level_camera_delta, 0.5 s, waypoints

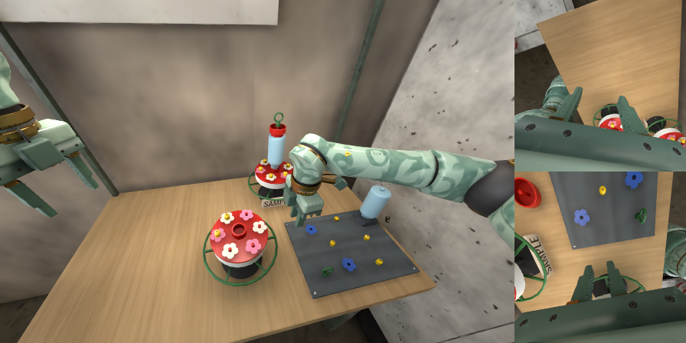R 112 403 303, 0 100 0, 25 0 -97, 23. L -340 225 219, 0 100 1, 31 -1 95, 60. Base. Head 0 38. Camera 541, 0 61 79, 100 0 0

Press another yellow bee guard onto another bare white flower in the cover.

R636593498499494500500 L500500500500500500500 B500500500 E499500
